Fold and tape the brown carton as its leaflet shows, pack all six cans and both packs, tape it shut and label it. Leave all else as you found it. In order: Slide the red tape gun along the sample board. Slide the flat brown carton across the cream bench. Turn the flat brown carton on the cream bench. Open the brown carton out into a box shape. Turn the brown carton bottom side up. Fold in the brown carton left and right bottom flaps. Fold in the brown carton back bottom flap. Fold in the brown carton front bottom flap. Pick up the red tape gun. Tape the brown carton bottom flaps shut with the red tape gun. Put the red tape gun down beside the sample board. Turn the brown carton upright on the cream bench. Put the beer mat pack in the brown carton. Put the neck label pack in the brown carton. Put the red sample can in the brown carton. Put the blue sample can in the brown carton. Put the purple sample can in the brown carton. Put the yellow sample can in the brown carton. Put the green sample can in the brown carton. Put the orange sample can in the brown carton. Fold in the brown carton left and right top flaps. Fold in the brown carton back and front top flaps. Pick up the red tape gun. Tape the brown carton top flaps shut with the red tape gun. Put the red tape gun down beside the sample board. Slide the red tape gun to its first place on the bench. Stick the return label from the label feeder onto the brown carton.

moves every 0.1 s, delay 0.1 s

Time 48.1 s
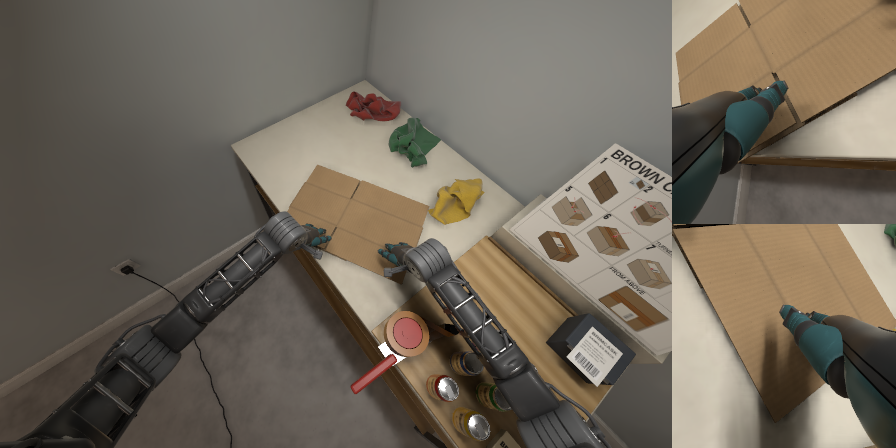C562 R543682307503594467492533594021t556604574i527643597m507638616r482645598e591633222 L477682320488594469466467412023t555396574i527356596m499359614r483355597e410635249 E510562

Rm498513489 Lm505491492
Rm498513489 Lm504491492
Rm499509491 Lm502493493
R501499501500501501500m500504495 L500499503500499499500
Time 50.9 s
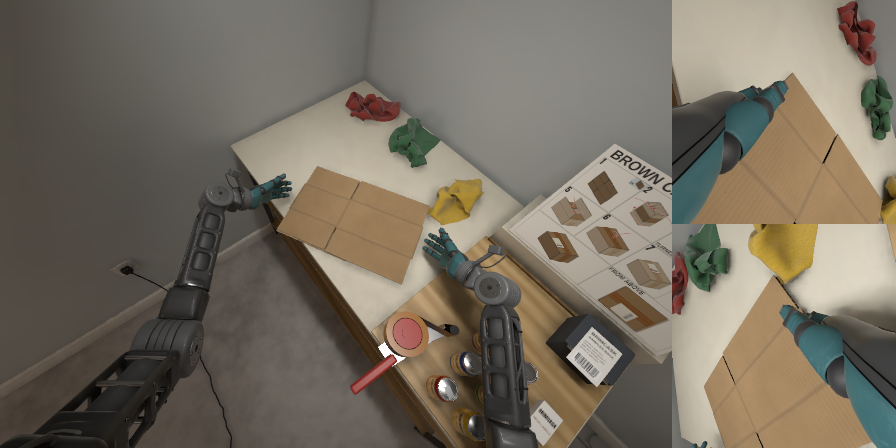C562 R556665324414512550540576552029t556604574i527643597m505653602r482645598e573645197 L466668361596526491509441420029t555396574i527356596m504347602r483355597e422635254 E510562

R499506500 L500506500
R498512500e507498499 L501513500
R497517500e512497498 L502518500
R498518501e508498500 L503517500
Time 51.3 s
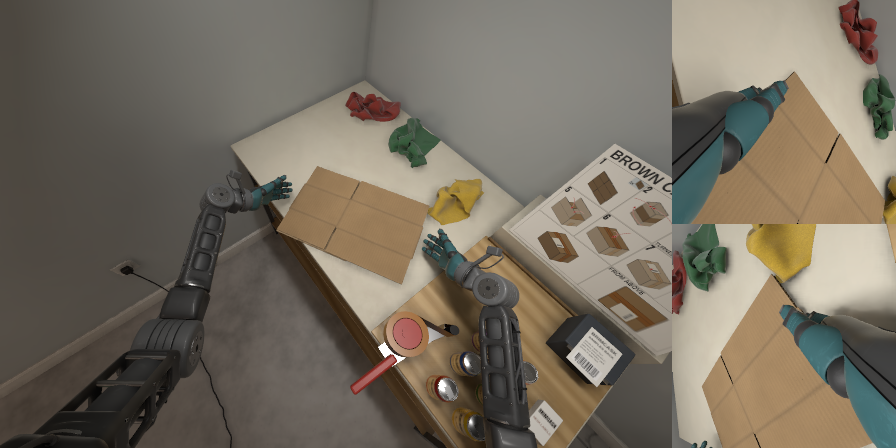C562 R555668324414512549540576552029t556604574i527643597m505653602r482645598e576645197 L466672361596526491509441420029t555396574i527356596m504347602r483355597e423634255 E510562

R496515502e500500501 L504515499
R494510503e497501502 L503511498500501500500
R492506503r499501499 L503506497499503499500
R490504504r497501498 L505503495498505497500r497500500
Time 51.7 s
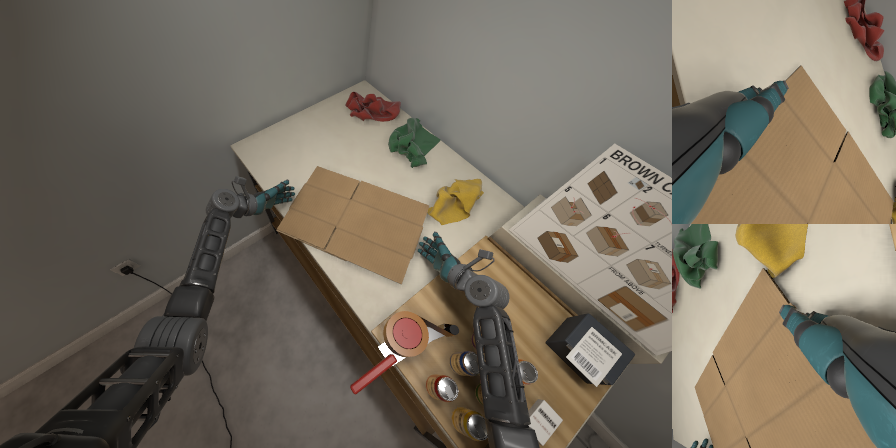C562 R554673326414512550541575552029t556604574i527643597m505653602r486644599e575645197 L467676361596526490507442419029t555396574i527356596m504347602r487356598e424634256 E510562

R488503504r496501498 L507501494497506495500r496500501
R487502504m500499501r495501498 L507501493497507494500
R485502504m499499502e497500505 L508501492496507494500r495502502
R484502505m499499502r494500500e500500505 L509501492496507494500r494505506
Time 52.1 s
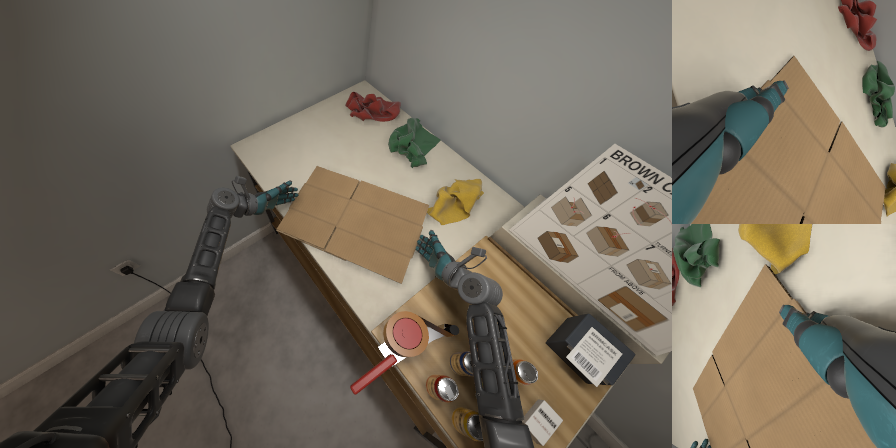C562 R551673327415514551543574551031t556604574i527643597m505656598r487645596e574645199 L468676360596521484500441420029t555396574i527356596m504347602r487350592e424632259 E510562

R486503503m499495506r494499501e500500505 L509502493496506495500r494507509
R489503501m499495507r493499501e499500504 Lr493507510
Rm499494508r493496504e499500503 Lr493509512
Rm499492510r492496505 Lr493510514
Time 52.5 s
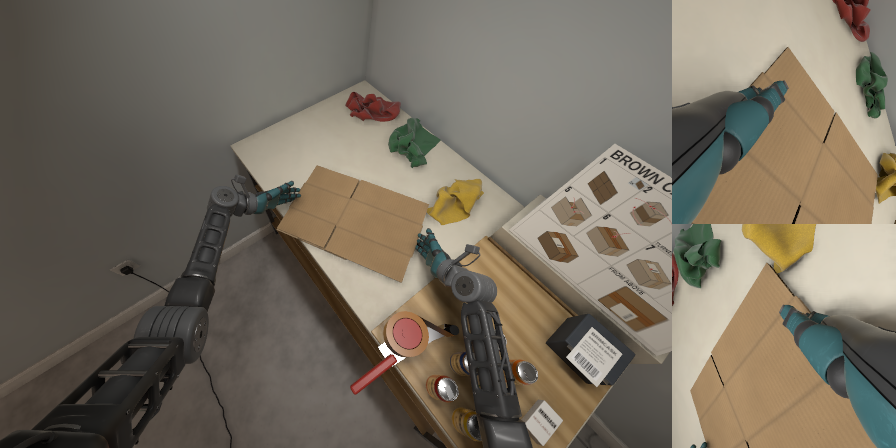C562 R549673328416516552545574550032t556604574i527643597m505660594r486648592e574645199 L469675359596520481496440420029t555396574i527356596m504347602r487346585e424631260 E510562

Rm499490512r492495507 Lr492512515
Rm499490512r491494507 L506502494r492512516
Rr490495506 L506500493r491513517
Rr490496505 L507498493r491516519
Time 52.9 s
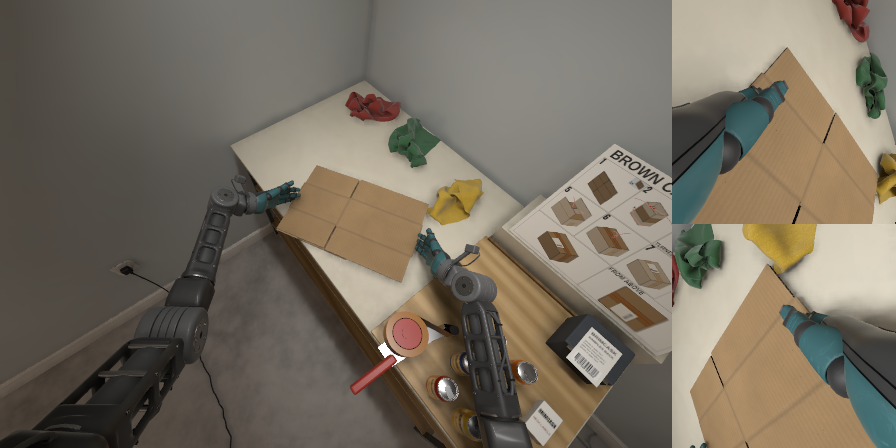C562 R550673328416517552546573550032t556604574i527643597m504658596r485647595e574645199 L469674359596520481496440420029t555396574i527356596m504347602r484346585e424632259 E510562

Rm500490512r490494506 L507497493r491517520
Rm500489513r490493506 L507495493r493519522
Rm500488513r490491508 L507495492r495518519
Rm500488513r490495504 L508492492r497519520
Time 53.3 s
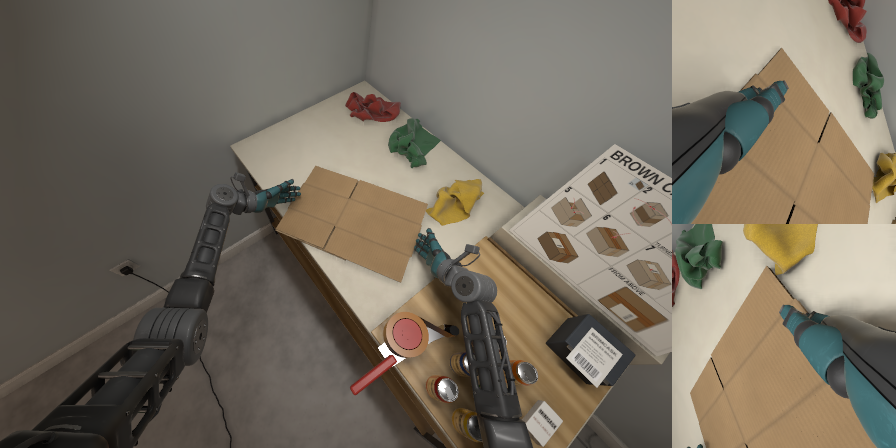C562 R550673328416517552546573551030t556604574i527643597m503655600r483645598e574645199 L469672359596520481496440420029t555396574i527356596m504347602r475349588e424632258 E510562

Rm501488512r490496503 L508490493r501520522
L509488495r505521522
R489500499r489496501 L510487495r507522523
R489498498501497506500m502489511 L509486494r508525525
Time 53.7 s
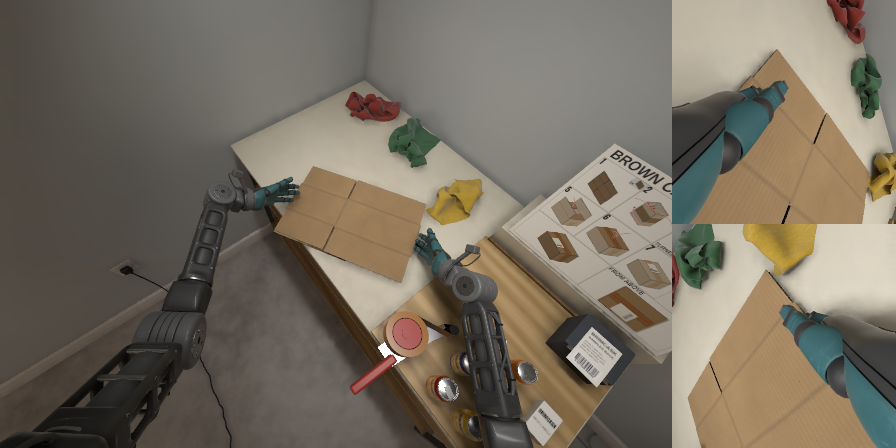C562 R550673328416517552546573551030t556604574i527643597m503654601r483644599e574645199 L469668359596521481497439421029t555396574i527356596m504347602r473349588e423633257 E510562

R490496497502497506500m503488512r490496501 L509484494r507525525
R490492496504497505500m504486514r492495503 L509482494r505526525
R490485496506497504500r493498501 L510479495r505526524
R489478495509497502500m504487513r497497502 L510476495497504494500r505528524e498497503
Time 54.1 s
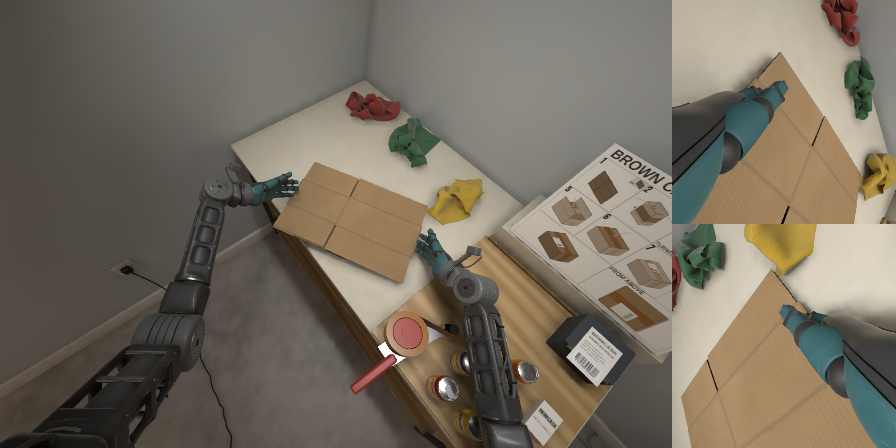C562 R550670326416516552547571553030t556604574i527643597m502655600r474646593e574645196 L469660358596521481497439421029t555396574i527356596m504347602r478353594e422633257 E510562

R485472496512497501500r499496504 L511473495497505494500r506529523
R479468498513497500500m505485515r500494506 L514467493497506493500r506529523
R473465501512496500500r500493509 L517463491496507492500r505528522
R466463506510495502500m506481519r501492511e501500505 L522462489496508491500r504528522
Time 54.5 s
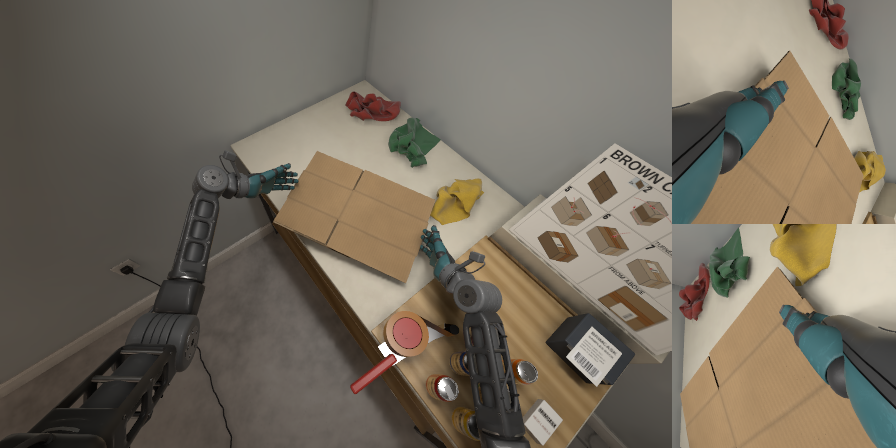C562 R547659325418515556552560560032t556604574i527643597m502659594r474651587e571646192 L470647358596519479495439421029t555396574i527356596m504347602r484352594e420633257 E510562

R459463510508494504500m506481520r502490514e504499513 L527464487495509491500r502530524
R454465514506494505500m506476525r503488517e506498520 L531468485495510490500r500529526
R459471516m498503497r505487518e508497525 L524472487497508491500r499525516
R454479516502495505500m497505495r506486518e509496528 L522480485498508491500r498519512
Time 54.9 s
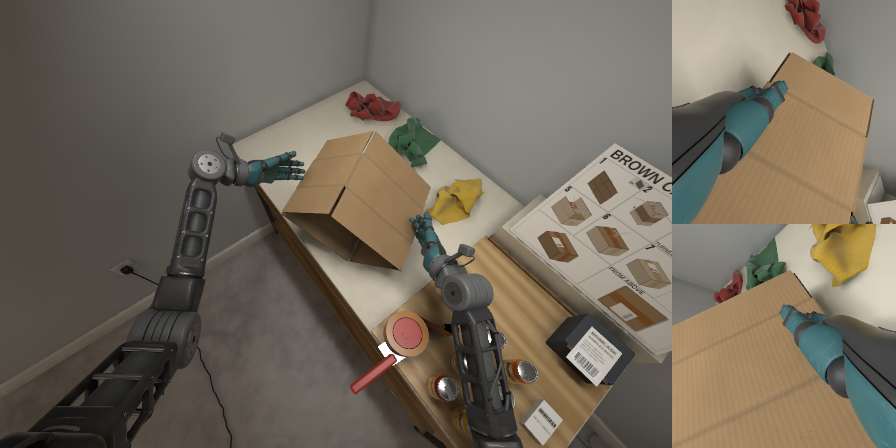C562 R537647328418514556553555564024t556604574i527643597m514643612r476652586e571646197 L477634355595515474488439422029t555396574i527356596m504347602r489365607e422632258 E510562

R451485517m493504497r505485518e508495531 L521485483499507492500r496513509e504502498
R452492516i498500500m489503498r505484519e508494531 L519490484500506493500r494507505e498503496
R457496514m486503499r503486515e509493530 L516494484501505494500r489502502e498504495
R468499509m485504498r502487512e509493524 L513497487500504495500r491499500
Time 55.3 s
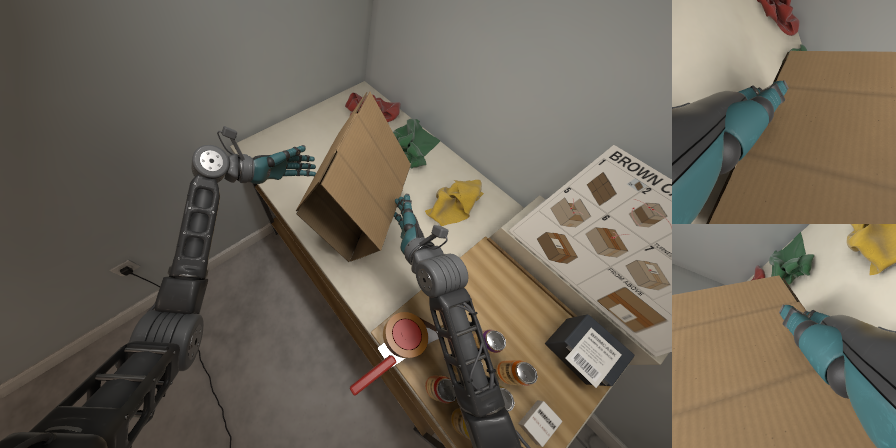C562 R519639335417511554551554567028t556604574i528644596m512650605r484638604e572644208 L484626349595509469479444420029t555396574i527356596m504347602r489376615e421633257 E510562

R479498507m489502498r500494506e503495517 L510497490500502496500r491497498
R484497505m490500500r499493507e499497510 L509498494r491499499
Rm492500499r499493507e500499506 Lr490502502
R491499502m495499501 Lr492504503
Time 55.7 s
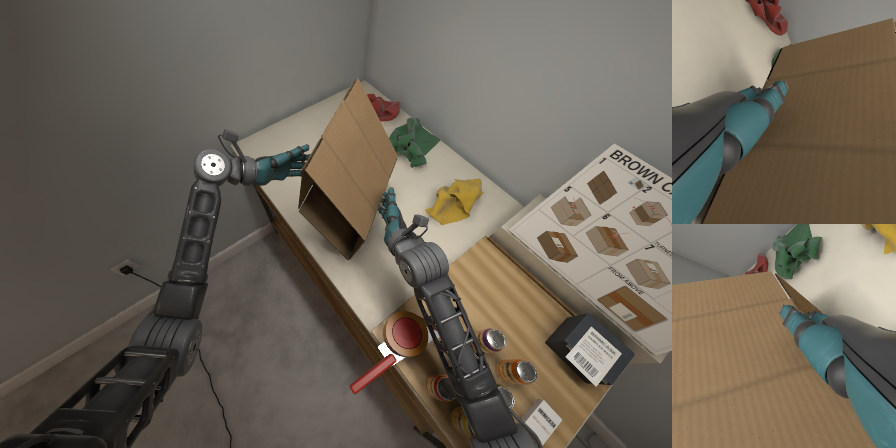C562 R515638337417512555551556565031t556604574i526644596m500655600r484643600e572643212 L484625348595509470480446418029t556396574i527356596m504347602r483362604e421634255 E510562

Rm496498501r499492508 Lr493503502
Rm498499500r498492508 Lm499501501r499502502
Rm500499501 Lm497502502
Rm502500500r499493507 Lm497503504r502502503
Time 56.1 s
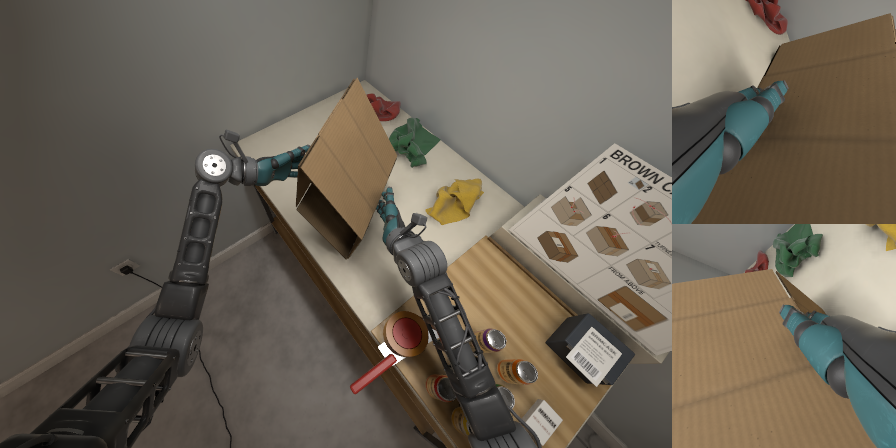C562 R514638337417512554551556566030t556604574i526644596m497653602r483642601e572643213 L485625348595509470479446419031t555396574i527356596m506343597r475358601e422634255 E510562

Rm502499501 Lm497504505r503503504
R497501499m503500499r498494505 L505500496m496505506r504503504
R508505495m503499500r498495504 L508499494499503497500m496507508r504506506
R520509489m503500498 L511498492500503497500r502503502
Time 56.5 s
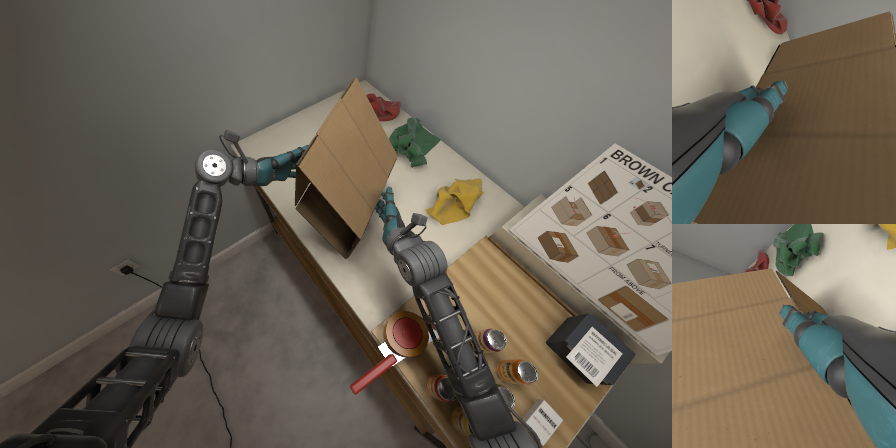C562 R515639337417511554550556566029t556604574i526644596m499653603r484641602e573643211 L485625348595508470479445419031t555396574i527356596m506342597r477357600e422634255 E510562

R531515484m504501497 L513497490501503497500m495506507r502501500e502502497
R538519481m504502495r499498501 L513496490502502497500m497506506r503497496e497502495
R540523481m504503494r499501499 L514495489505500497500m498505506r504495496e495503492
R539527482i500499501m503504493r499502498 L515496488507499496500r503496496e499507488
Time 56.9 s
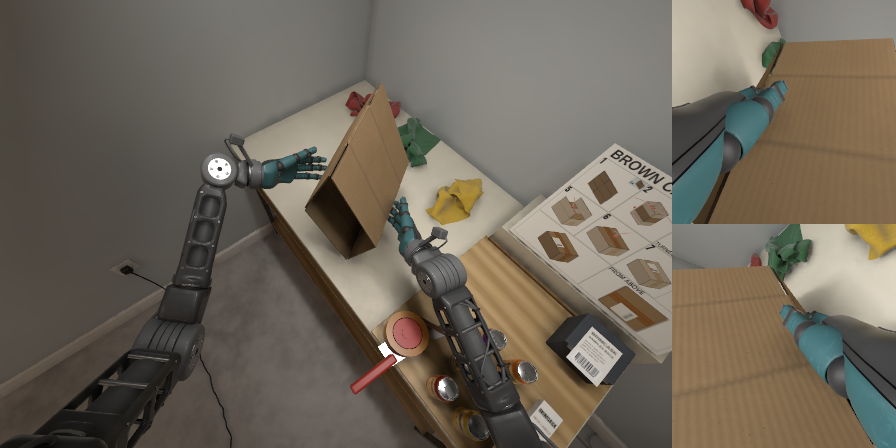C562 R528645331416509553548557567030t556604574i526644596m504653603r482637605e586641202 L490623344595506468476449418028t555396574i527356596m502349604r481359601e421635253 E510562

R537532484499500501500m501501499r501507494 L516498485509499496500m501503503e503510483
R534535486497500502500m499499503r501506494 L518501483512499495500m501501501e500510481
R530536489496499502500 L519503481515499493500m502500500e498510477
R527537493494499503500m500497504 L520506480518498492500e496511474
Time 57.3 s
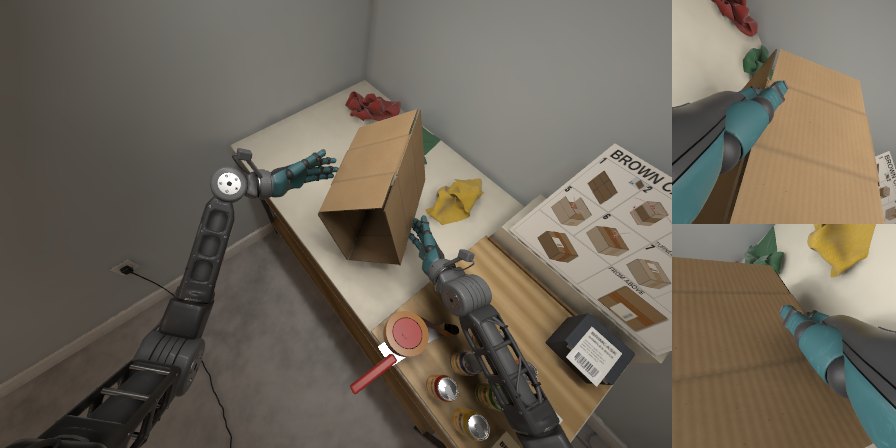C562 R542658325415509552547559566030t556604574i526643597m504655599r482644599e598636196 L497623338595505471475463411027t555396574i527356596m502351607r483356597e421639245 E510562

R525533497492500504500r500501499 L521509480520497491500m502498499e501512472
R523527498491500504500e520485508 L520513481521496491500m501497496e504510473
R521516498493500503500e518485506 L518518485520496490500m501497496e506508476
R520507496496500501500e516487502 L517523490519495491500m500500499e509506482
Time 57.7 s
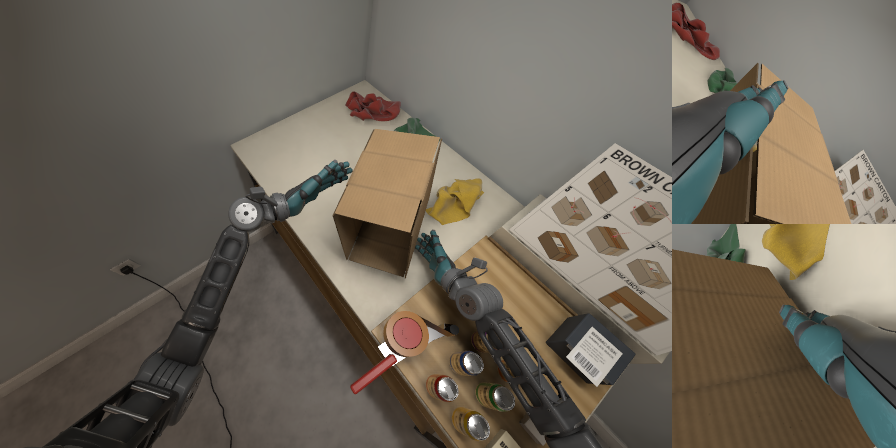C562 R552670323415510551543568559029t556604574i526643597m504653603r482645598e606630199 L506627331597502476476493403028t555396574i527356596m504349605r483355597e422643235 E510562

R515496494501499500500m500501499 L516532498515495493500m500501500e513505490
R510487493505499498500 L515539504510495495500m500497497e516503497
R505479493509499496500 L514545507506495496500e516501503
R500473494511500495500 L513547506504494498500m500495494e520500503
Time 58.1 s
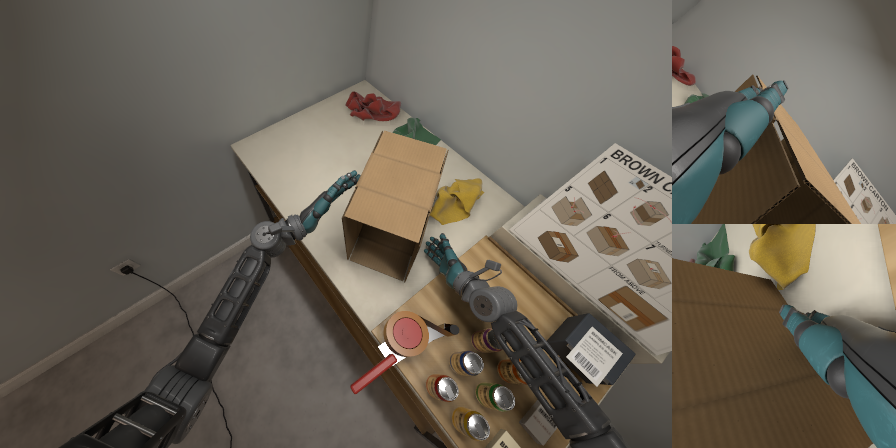C562 R558668321414510551544566561029t556604574i526643597m504653602r482645598e611626196 L512640331598496483483514402027t555396574i527356596m504350607r483355597e428645233 E510562

R496467495511500496500 L512549503502494499500m500497496e526500499
R492465497510500496500 L512547499501495499500m500497497
R492467499508500497500 L511541497500496500500
R493475499506500498500 L508531497500497500500m500499499e514499502
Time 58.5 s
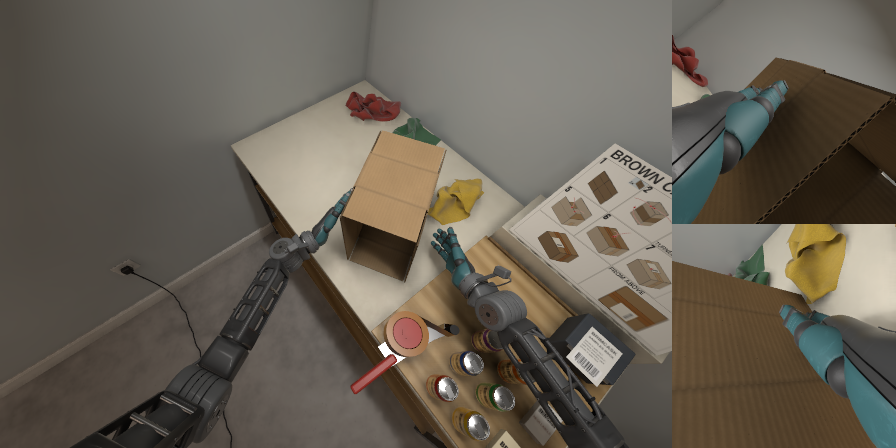C562 R556655319415508552547553570029t556604574i526643597m504653602r482645598e609627190 L517659332599493490491517402029t555396574i527356596m505346602r483355597e439645232 E510562

R496486500 L504517499m500501500
Lm500500499
R500499500501500500500 Lm500503503
Lm500499498
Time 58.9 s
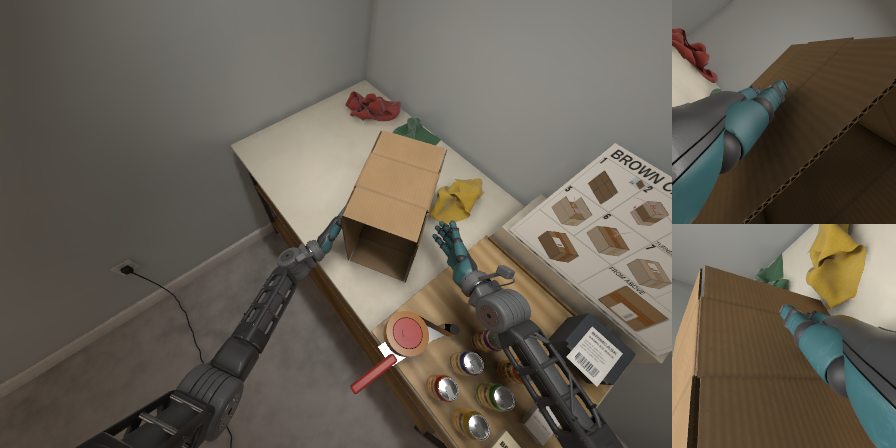C562 R555649319415507552548550572029t556604574i526643597m504653602r482645598e609628189 L518665332599494492493517402028t555396574i527356596m504349605r483355597e441644233 E510562

Lm500498496
hold
L500500500
Lm500497496
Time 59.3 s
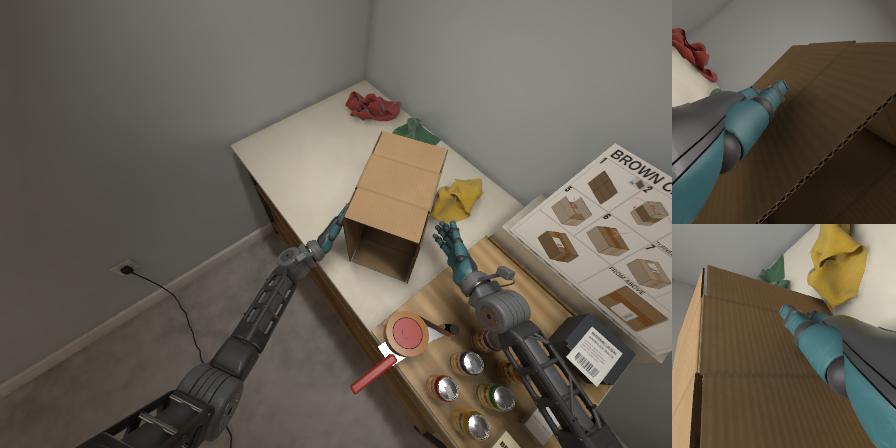C562 R555649319415506552548549572029t556604574i526643597m504653602r482645598e609628189 L518665332599494492493517402028t555396574i527356596m504349606r483355597e441644233 E510562

R498500503500499500500 L501500500500499500500
R494500507500498500500 L503500500500498500500m500500499
R491499510500498500500 L507500500e499500500
R489500510500498500500 L509500499500499500500m500497496e498500501
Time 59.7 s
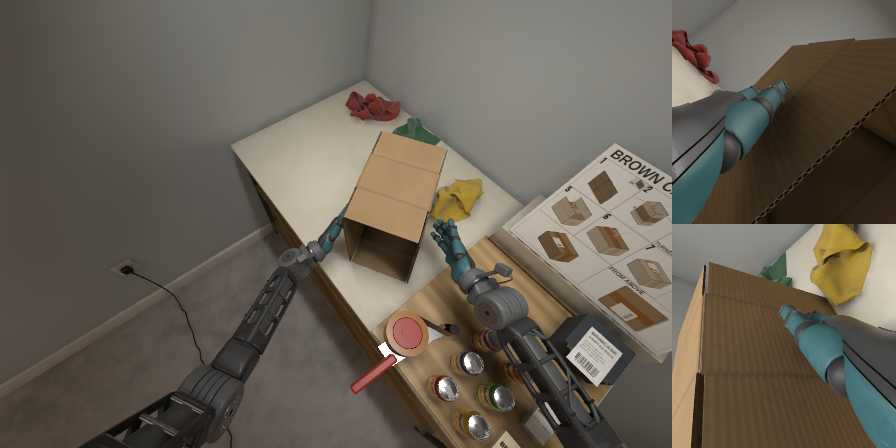C562 R553649321414506550547549573029t556604574i526643597m504653602r482645598e609628192 L520665332600494494495517402027t555396574i527356596m504351607r483355597e441644233 E510562

R489500508 L508500498m500495493e501500499
R490500506 L509500496500499500500m500495493e507500496
R491500504r501500500 L510499495m500497496e508499496
R491500503m500498503 L510499495
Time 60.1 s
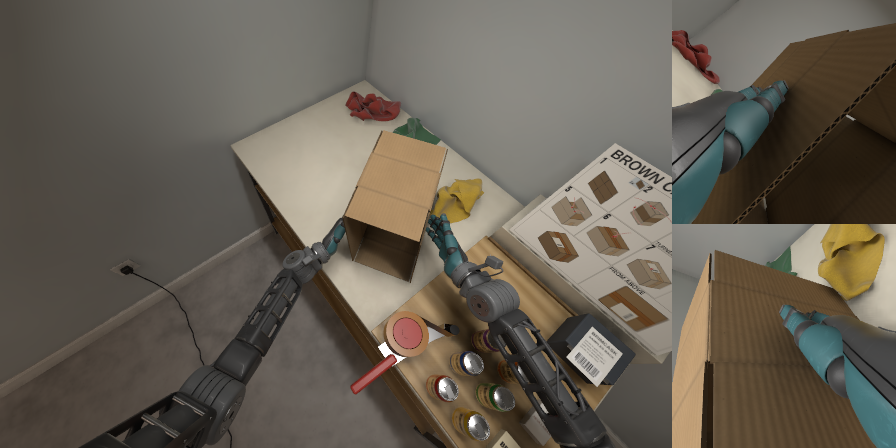C562 R550649324414507550547549573031t556604574i526643597m505656598r482647595e605631195 L522665331600494497498516401031t555396574i527355594m504345601r483355597e443645232 E510562

R492491503496500503500m499496505r500498502 L507490497496503502500m500500499
R493478503491500505500r499497504 L504477497491504504500m501504503
R493469504488501508500m499495506r500496505 L501467498488505506500m501504503r500501501
R494467505488501508500i501499501m500494507r500495506 L501464498488505506500i500503504m500504503
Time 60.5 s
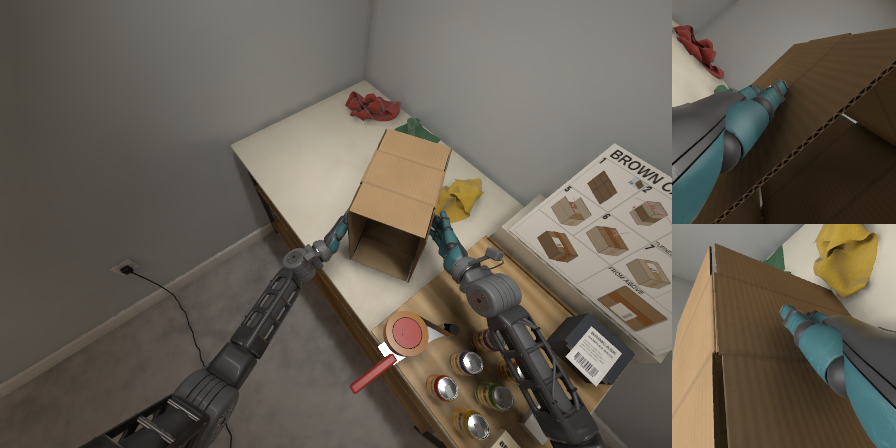C562 R549643325415510552547559566032t556604574i526644596m504658597r482648593e603633196 L523658331600498496496505400031t555396574i527354594m504345600r482355597e433645231 E510562

R495468505488500508500m500493508 L502464498488506506500m500502500r500501502
R496472505490500507500m500492509r501494506 L503470497489506505500i500504505m500504502r500501502e438471549
R496480504492499506500i501499501r501494507 L503479497491505504500i500505506m501502499r500501502e451467548
R495486503494499506500i501499501m500492509r501494507 L502487497493504503500i500506507m501503501e466469539
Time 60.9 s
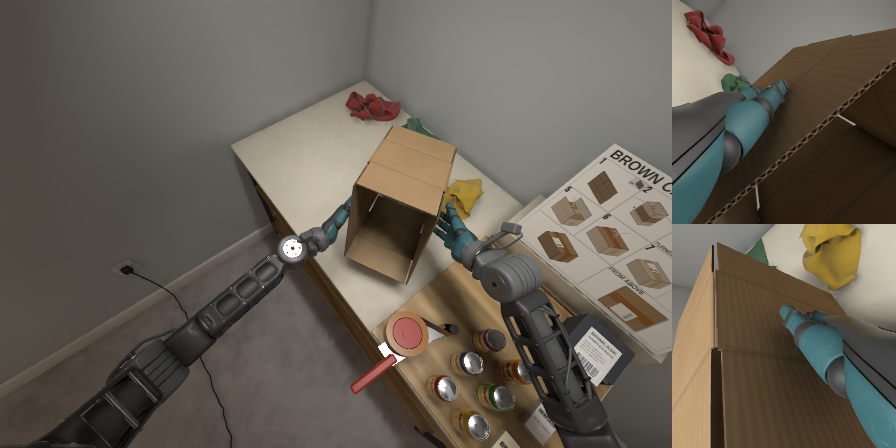C562 R549633327416513554545572553030t556604574i527643597m504656599r482646596e603631202 L522646331600505492493489401031t555396574i527354594m504345597r482353596e409635247 E510562

R496489502495499506500 L503488496494505503500i500506507m501501501r500501501e478473531
R497489502496499505500m501492509 L503487496494505503500i500507508m500501502e484475526
R497489503496499505500m501492509 L505484496494505502500m500501503e494488512
R497489503496499505500m501492509 L506485495493504502500i500507508m500502503r500503503e502502499
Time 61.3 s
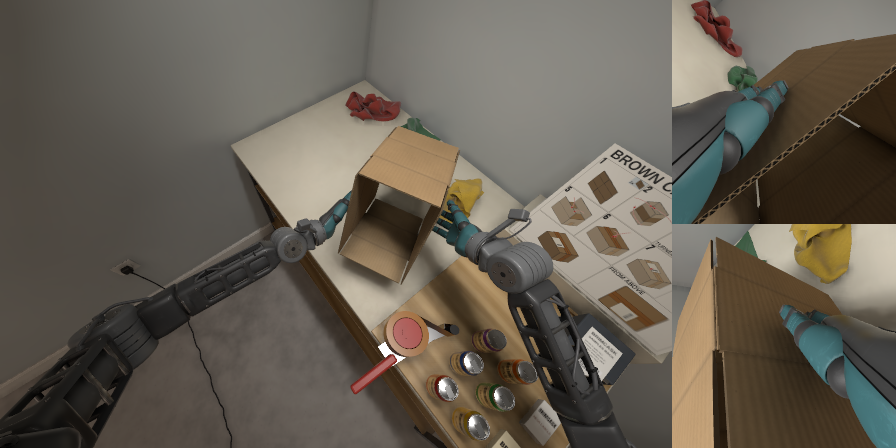C562 R549629327417513554542577547030t556604574i527643597m504654601r482644599e604630206 L521643332599508489491482402031t555396574i527355595m505345598r482353595e402627256 E510562

R498487503493500507500m501492509r501497503 L507483494491504504500i500507508m500502503r500504504e506505497
R498482506487502510500 L506475498486506507500m500503504r500505505e506498507
R499479510483503513500 L506469502481507510500i500508508m500503504r500504505e505487520
R500480512481503515500i499500501r501497503 L506470504479507511500i500507508m500503504e506480529
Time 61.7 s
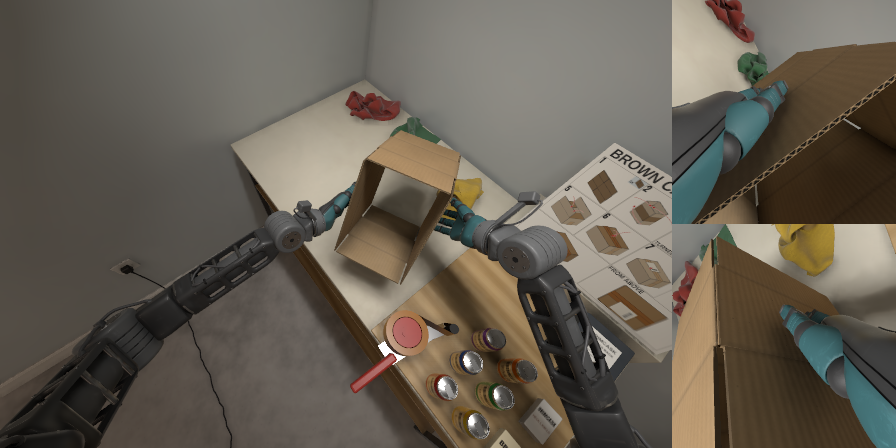C562 R550623330418515555535590526030t556604574i527643597m504655601r482644598e604628214 L522633332597516483491460409030t555396574i527356597m505345599r482354596e404627257 E510562

R501485511481503515500 L507476504479507511500m500503504r500504505
R502491510482503515500r501497503 L508482504479508511500m500503504r500505505
R503497511482503516500i499500500m501491510 L510485505479508512500i499507507m500503504r500505505
R503502511482504517500r501498502 L510489506479508512500i499508507m500501502
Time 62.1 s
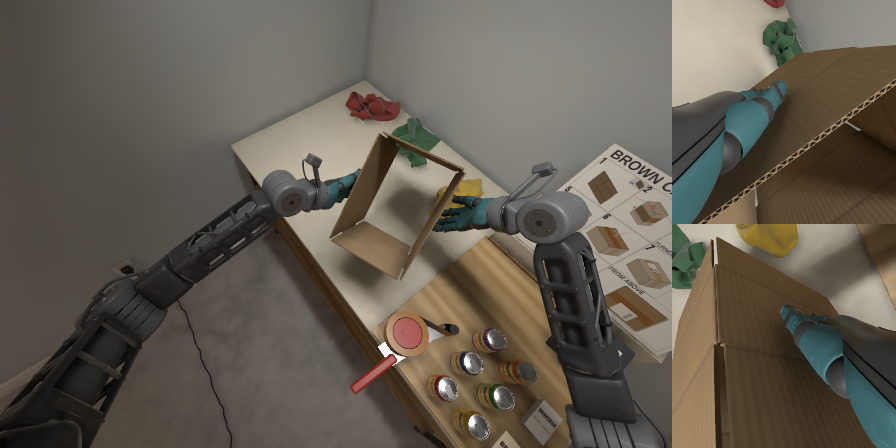C562 R553621333419517556519598498031t556604574i527644596m504655600r483644598e602625224 L523627335592526471495434425029t555396574i527357598m504346601r482355597e408618270 E510562

R503507510482504517500 L512495506479507512500i499507507m500502503r500505505
R504513509483504517500m500491509 L513500507479507512500i500506505m500503504r500505506
R505518509483504517500 L514506507479507513500i500505505
R505525509483505517500i500499500r500497504 L514511507480507513500
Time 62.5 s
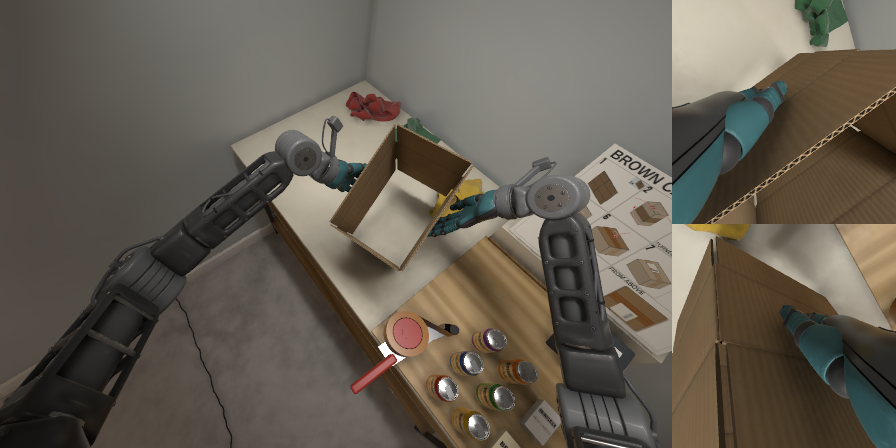C562 R556626336419517556501596474031t556604574i526644596m505655600r483645597e599623230 L525628339585532459504418443028t555396574i527358598m505346601r482355598e421608280 E510562

R504528508485505517500m500488511 L514516506481506512500i500504504m500503504r500504505
R503530506487505515500m500488512r500497503 L513519505483505510500i499505505r500504504e544475515
R501527505490505512500i500499501 L512518502487504508500i499505505r500504504
R499519504495504508500i500500501m500488512 L509513500491503504500m500502503r500503504
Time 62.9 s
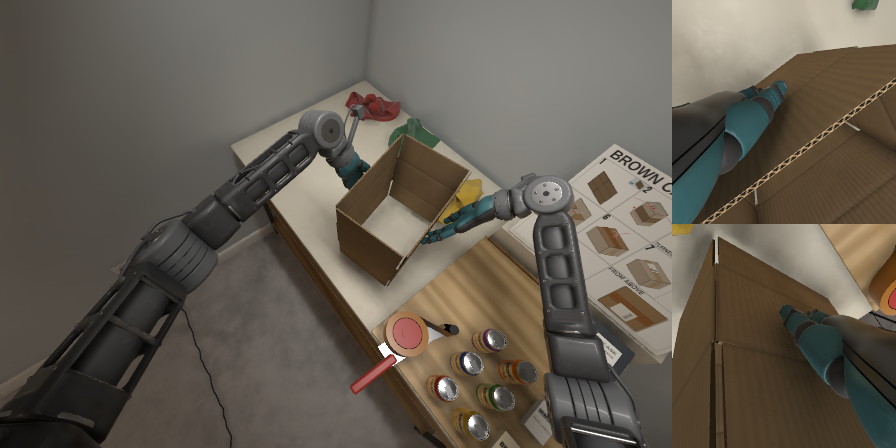C562 R559639338419515557483586453029t556604574i526643596m504653601r483643599e596624233 L528636342576536446517409462029t555396574i527357597m504346601r482355597e437599287 E510562

R500511501499503506500 L504508499m500503503r500504504
R504505496501502504500 L498504502m500504504
R508503491r500501500 L492503505497501498500i500504505r500503503
R511501489m502494506r500502498 L489501508i500501502m500501501r500502502
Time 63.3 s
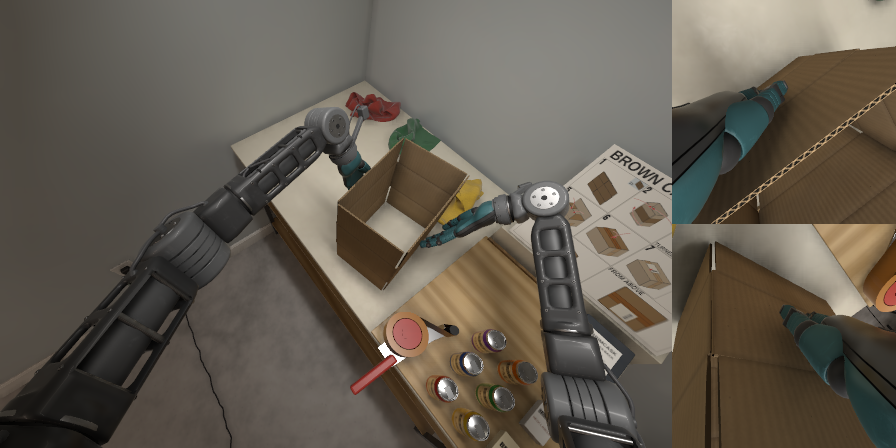C562 R561640336419514557480585452026t556604574i526644597m504646609r483642600e596625232 L527637344575536445517408464025t555396574i526361602m505350607r482359601e441596287 E510562

R511500491m501496504r500502498 L489500508i500498499m499500499r500498498
R507499495m500505495 L493499506i500496496m500497496r500497497
Rm500509492r500501499 Li500496496m500496495
Rm500509491 Li500497496r500498498
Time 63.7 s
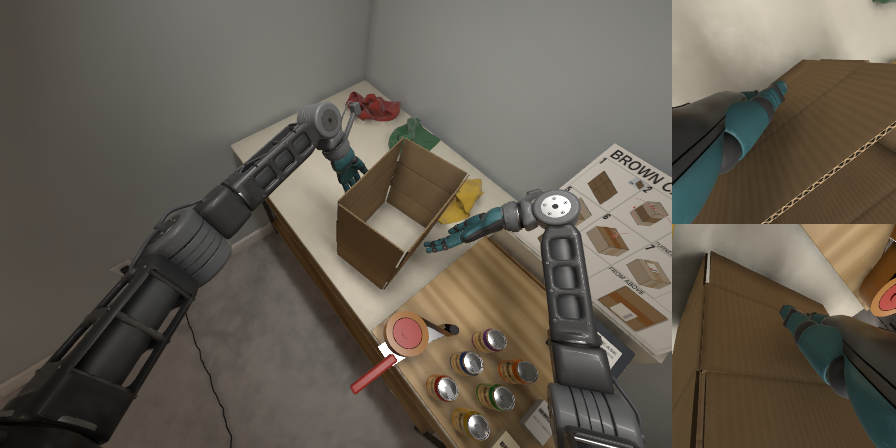C562 R564640334420512559479586453027t556604574i526644597m505648608r483644598e597626229 L524637346576534444516407466026t555396574i526358599m504352608r482356598e441595288 E510562

Rm500505494
R502497501501499499500 L495499496501502500500i500500499m500496495
R507492504503496498500 L483497489502505501500
R513485507507492496500 L468495480504508502500
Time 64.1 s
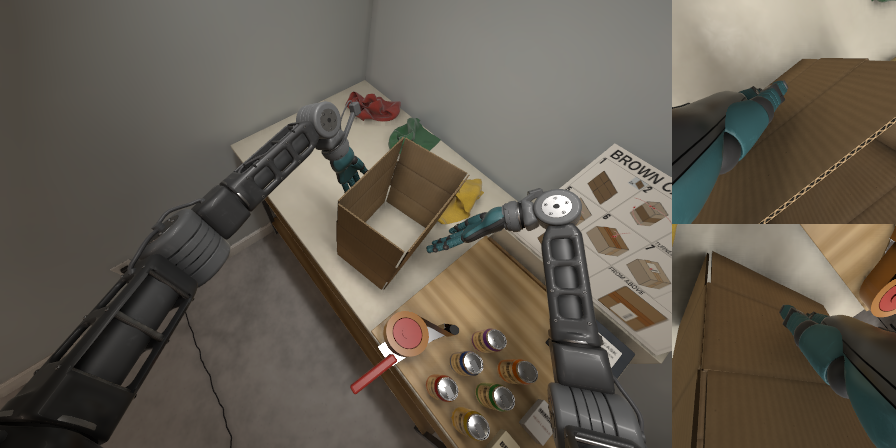C562 R565639334419512557481587454029t556604574i526644597m505653602r483645598e598625230 L521636344574535442515408464027t555396574i526357597m504351607r482355597e437597287 E510562

R516480511510488494500 L457493473506512502500
R517476513512485492500 L453491467507515502500
R517475516514483491500 L452490465508519503500e447503489
R516474517516481490500 L454489463509522503500e452497490
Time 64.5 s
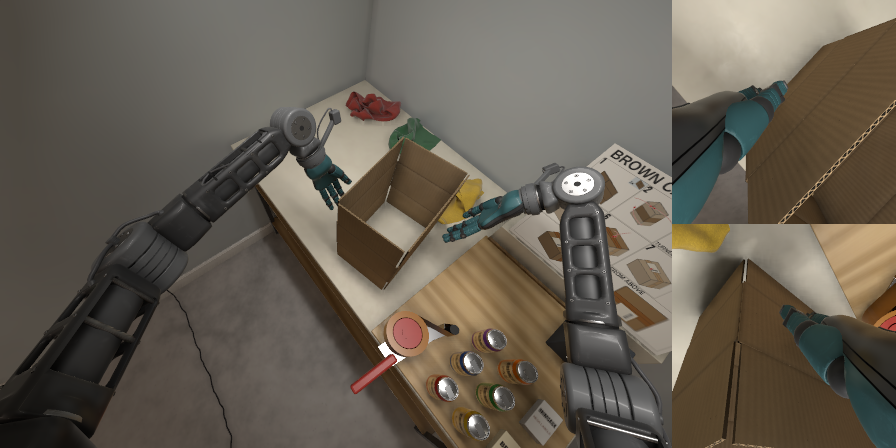C562 R572628339409513539500595470029t556604574i526644597m505653602r483645598e601616238 L500633329557546432509414450027t555396574i526357597m504351607r482355597e416601283 E510562

R513474517518479489500 L456490462509524504500
R509475517519477488500 L461490462510525504500
R506477517519477488500 L468490463510525504500
R502477518519477488500 L475490465511526504500
